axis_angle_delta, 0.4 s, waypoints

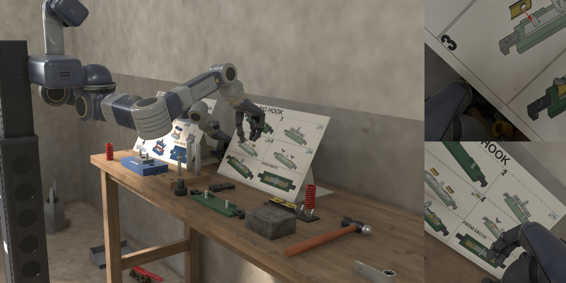R 501 -421 203, 0 0 -100, 100 0 0, 24, tips 15 27 124, 24 66 126, 6 66 125, -10 41 66, -21 39 60. L 651 -102 29, 0 0 -100, -99 17 0, 17, tips 15 -30 124, 24 -63 125, 6 -62 125, -10 -40 62, -21 -40 56. Base. Camera -437 -1570 526, 56 80 -22, 82 -57 0

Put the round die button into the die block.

right position: 0.0 0.0 0.0; gripper: 2.4; thumb: 0.0 0.0 0.0; index: 0.0 0.0 0.0; middle: 0.0 0.0 0.1; ring: 0.0 0.0 0.0; little: 0.0 0.0 0.0
left position: -0.7 0.2 5.3; rotation: -0.71 -0.69 -0.17 0.1; gripper: 0.3; thumb: 0.0 -0.9 -0.2; index: -0.1 0.5 -0.1; middle: 0.0 0.4 -0.2; ring: 0.0 0.0 -0.4; little: 0.0 0.0 -0.4
base: 0.0 0.0 0.0
